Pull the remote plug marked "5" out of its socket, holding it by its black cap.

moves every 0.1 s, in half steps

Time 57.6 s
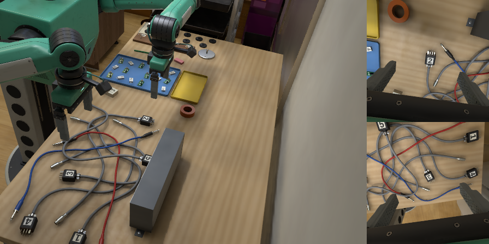C542 R453656414499600500473500404110e365620390 L503676489501600500474500404110e520633580

R497498503500500500460 L499498501
R509508511498500496460
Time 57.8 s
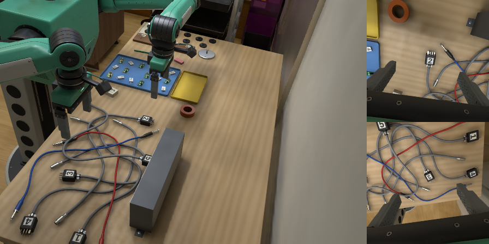C542 R453656414500600500473500404089e365620390 L503676489500600500474500404110e520633579

R527522524497500489460
R547540537495500482500
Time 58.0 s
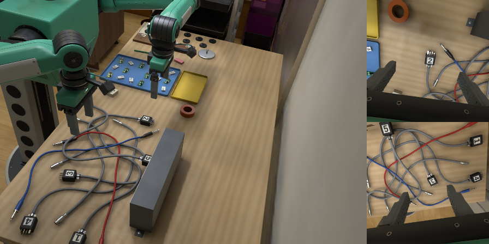C542 R457659417505600498473500404060e366619390 L503676489500600500474500404110e520633579

R562554548495500476500 L499498504
R569560552494500473500
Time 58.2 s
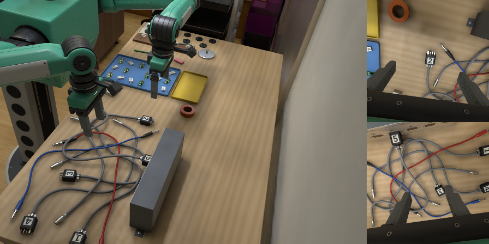C542 R464666422513599496473500404060e369617390 L503676489500600500474500404110e520633579

R572562552493500472500
R572566549493498472500
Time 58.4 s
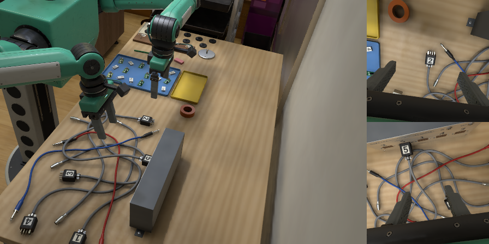C542 R472673427523597493473499404060e374613391 L503676489500600500474500404110e520633579

R572568546493498472500
R570568539493500469500
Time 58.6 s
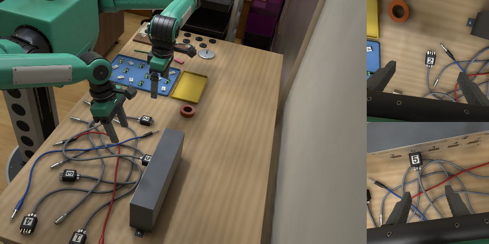C542 R480681431532594490473499404060e381608392 L503676489500600500474500404110e520633579

R570572533493500469500
R558566526496498475500
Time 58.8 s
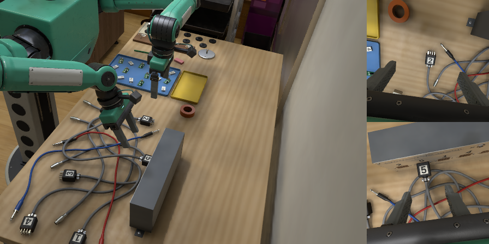C542 R487689434542590487473499404060e390605393 L503676489501600500474500404110e520633579

R542552514496498480500
R523530505498500487500
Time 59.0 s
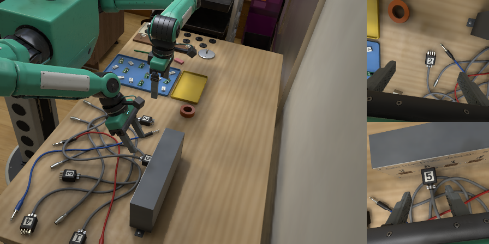C542 R491694435547587487474499404060e396606393 L504676489500600500474500404110e520633579

R509512502
hold
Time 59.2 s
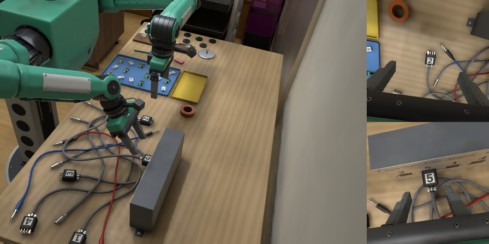C542 R491695435548587487473500404060e398606393 L503676489500600500474500404110e520633579

hold
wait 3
R497496503
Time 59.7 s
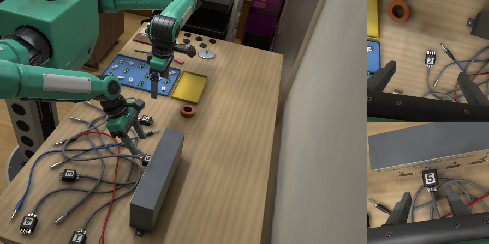C542 R492695435548587487473500404060e398606393 L503676489500600500474500404110e520633579

hold
hold
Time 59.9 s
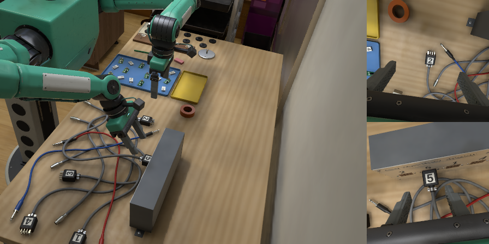C542 R491695435548587487473500404060e398606393 L503676489500600500474500404110e520633579

R501500501
R510518495
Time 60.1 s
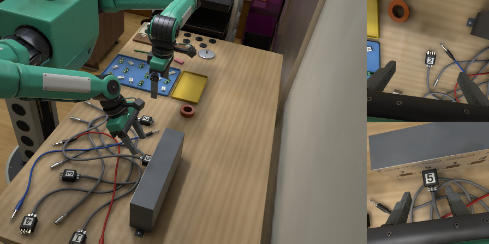C542 R492695435548587487473500404060e398606393 L503676489500600500474500404110e520633579

R521538489
R526550486
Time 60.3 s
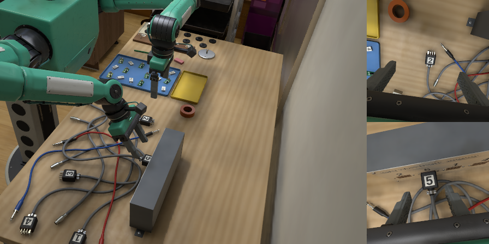C542 R494699434548587487473500404060e401607393 L503676489501600500474500404110e520633579

R529552486
R522542490
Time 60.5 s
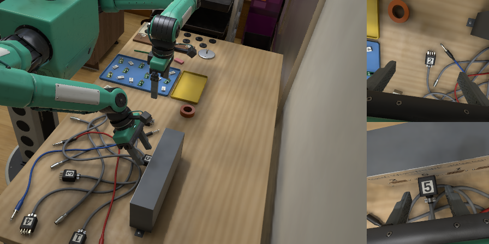C542 R497705432548587487473500404060e406609392 L504676489500600500474500404110e520633579

R514528496
R507510501
